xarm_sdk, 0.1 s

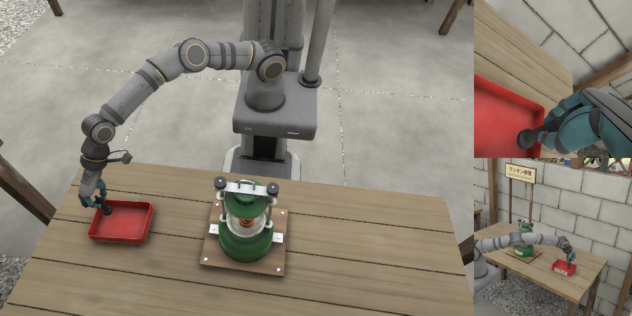R 545 -413 107, 0 0 -100, 94 -35 0, 7, tips 13 29 104, 17 51 105, 3 47 105. Base. Camera 907 44 868, -59 -11 -80, -15 99 -2
arm.set_servo_cartesian([544.8, -413.5, 106.9, -179.8, 0.0, 69.8])
arm.set_gripper_position(78)
arm.move_thumb(12.9, 29.1, 104.2)
arm.move_index(17.3, 51.0, 105.0)
arm.move_middle(2.9, 47.3, 104.5)
base.move(0.0, 0.0, 0.0)

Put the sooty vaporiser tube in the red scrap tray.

arm.set_servo_cartesian([544.7, -413.5, 77.6, -179.8, 0.0, 69.7])
arm.set_gripper_position(0)
arm.move_thumb(13.9, 36.4, 102.0)
arm.move_index(17.5, 45.8, 103.3)
arm.move_middle(3.1, 45.4, 103.8)
